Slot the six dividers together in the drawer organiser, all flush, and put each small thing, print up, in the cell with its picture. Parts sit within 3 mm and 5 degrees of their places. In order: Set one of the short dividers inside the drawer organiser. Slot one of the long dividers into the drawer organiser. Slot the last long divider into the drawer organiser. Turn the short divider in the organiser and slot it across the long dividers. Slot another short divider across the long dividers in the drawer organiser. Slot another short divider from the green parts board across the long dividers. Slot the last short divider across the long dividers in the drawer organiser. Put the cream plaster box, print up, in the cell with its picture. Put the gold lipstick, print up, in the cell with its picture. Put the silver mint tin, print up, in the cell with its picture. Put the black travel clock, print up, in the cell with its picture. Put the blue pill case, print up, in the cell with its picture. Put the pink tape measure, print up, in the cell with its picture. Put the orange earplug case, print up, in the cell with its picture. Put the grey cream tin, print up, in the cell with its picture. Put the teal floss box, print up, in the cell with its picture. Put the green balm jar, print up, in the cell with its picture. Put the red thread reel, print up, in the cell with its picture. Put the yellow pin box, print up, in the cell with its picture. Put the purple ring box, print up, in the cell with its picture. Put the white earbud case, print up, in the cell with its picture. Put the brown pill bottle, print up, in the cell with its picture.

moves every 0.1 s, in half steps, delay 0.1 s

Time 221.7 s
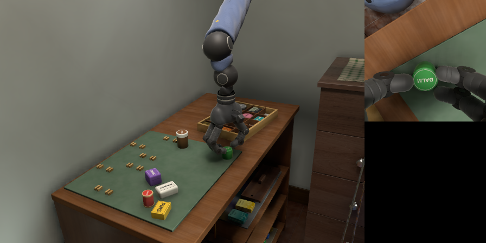C524 R531641498500600500409500458027t500473658i515523660m485523660e565509588

R507448505500498500500e510464511
R519446532500494500500e533458534
R537462574500488500500e570464565
R556480609500484500500e606478590
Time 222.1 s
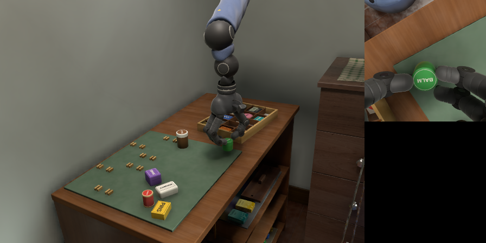C524 R533632501500600500410500456027t500473658i515523660m485523660e568502592

R564492624500482500500e625486595
R567500628500482498500
R566504626500482498500e637490582
R558508607502484498500
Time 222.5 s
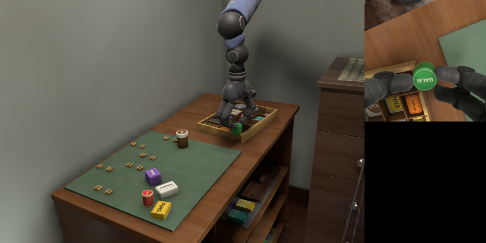C524 R545630526500600500417499445027t500473658i515523660m485523660e593498611

R541506577502488500500
R522504543502492500500
hold
hold
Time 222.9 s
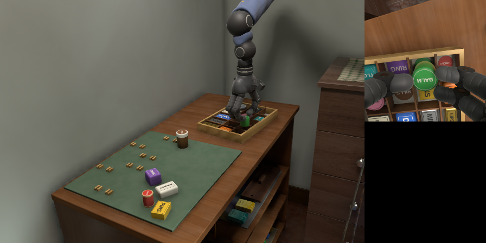C524 R554632544500600499422499437027t500473659i515523660m485523660e612497620

hold
R502496498
R502502498
R500510498
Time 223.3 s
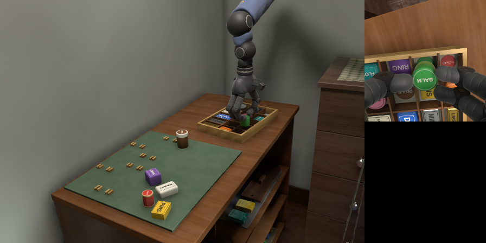C524 R555632544500600500422500437027t500473659i515523660m485523660e612497620

R499518496502500500500
R499524496e492510499
R499526496502498502500
R500522498
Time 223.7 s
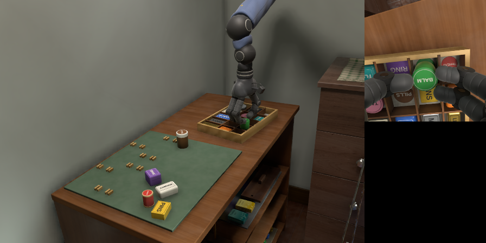C524 R554636544500600501422501437027t500473659i515523660m485523660e610499619

R504516497
R502510498
R502504498
hold
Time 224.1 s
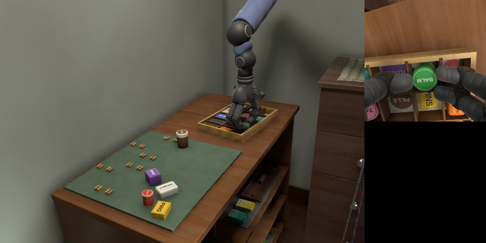C524 R554640544500600501423501436027t500473659i515523660m485523660e609501619

hold
R500498498i500497499m500497499
Rt500501500i500499500m500499500
Rt500499500i500501500m500501500
Rt500497500i500502500m500502500
Ri500503500m500503500
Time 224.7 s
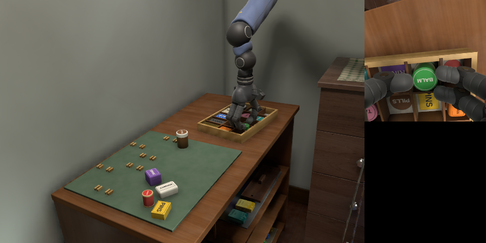C524 R554641544499600501423500436028t500473659i515523661m485523661e609502619

Rt500499500i500503500m500503500
Rt500501500
Rt500502500
R501496496
R499488496
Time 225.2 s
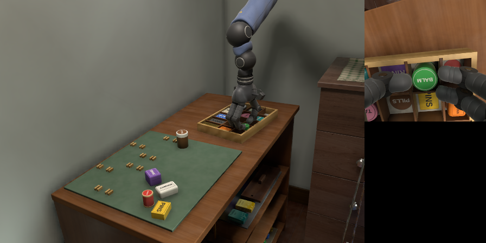C524 R554641544499600501423500436032t500471659i515526661m485526661e609502619

R497474492
R487450480
R475436463
R453442440
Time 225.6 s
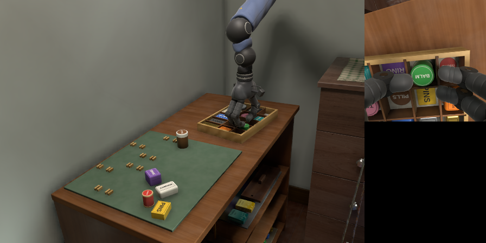C524 R553636542499600501423500436031t500472659i515526661m485526661e609499619

R434460419500498498500
R419480396
R409492388500498500500
R408498382
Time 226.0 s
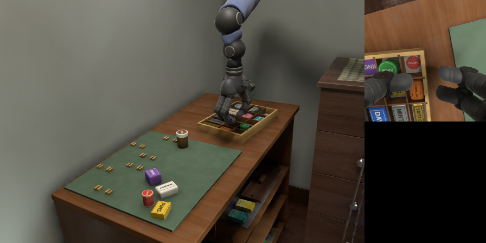C524 R540627527500600501423501436031t500472659i515526661m485526661e590496609

R408498382500496500500e379490402
R406496378498496502500e384488395
R406496380498496502500e401496399
R408498382
